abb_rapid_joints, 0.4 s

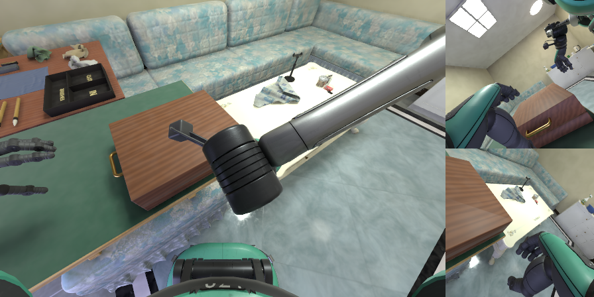R joints 129 23 -108 141 -99 97 -33, 333 -59 894, 0 1 -100, 84 -55 -1, 45, tips 15 17 124, 21 77 126, 4 77 125, -12 77 121, -28 79 109. L joints -7 24 60 111 122 -100 -61, 318 391 920, 39 -63 -67, -40 55 -74, 96, tips 15 12 123, 21 -105 124, 4 -106 125, -12 -107 122, -27 -101 104. Torso joints 179. Base. Head 0 42. Camera 171 0 1213, 59 0 -81, 0 -100 0
T_ROB_R: MoveAbsJ [129.4,23.4,-107.6,141.0,-98.7,97.4,-32.7], vmax, fine, tool0;
T_ROB_R: g_MoveTo 44.6;
T_ROB_R: Set_thumb [15.3,17.1,124.4];
T_ROB_R: Set_index [21.1,76.6,125.7];
T_ROB_R: Set_middle [4.2,76.9,125.3];
T_ROB_R: Set_ring [-12.3,77.4,121.4];
T_ROB_R: Set_little [-28.0,78.8,109.4];
T_ROB_L: MoveAbsJ [-7.2,24.2,60.0,110.7,121.7,-100.1,-60.8], vmax, fine, tool0;
T_ROB_L: g_MoveTo 96.0;
T_ROB_L: Set_thumb [14.8,12.0,123.1];
T_ROB_L: Set_index [21.4,-105.3,124.2];
T_ROB_L: Set_middle [3.8,-106.0,125.1];
T_ROB_L: Set_ring [-12.4,-107.3,121.8];
T_ROB_L: Set_little [-27.3,-101.0,104.0];
Set_torso [179.1];
Set_base [0.0,0.0,0.0];
Set_head [0.0,42.1];

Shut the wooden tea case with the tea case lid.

T_ROB_R: MoveAbsJ [129.2,22.9,-106.9,141.1,-95.1,98.7,-34.5], vmax, fine, tool0;
T_ROB_R: g_MoveTo 55.2;
T_ROB_R: Set_thumb [15.2,12.9,124.4];
T_ROB_R: Set_index [21.1,80.0,125.7];
T_ROB_R: Set_middle [4.1,80.9,125.3];
T_ROB_R: Set_ring [-12.4,81.2,121.4];
T_ROB_R: Set_little [-27.4,83.4,109.5];
T_ROB_L: Set_thumb [14.9,12.5,122.9];
T_ROB_L: Set_index [21.3,-105.4,124.0];
T_ROB_L: Set_middle [3.9,-106.2,125.0];
T_ROB_L: Set_ring [-12.4,-107.2,121.9];
T_ROB_L: Set_little [-27.7,-103.5,102.7];
Set_base [-0.1,0.0,0.0];
Set_head [0.1,42.0];
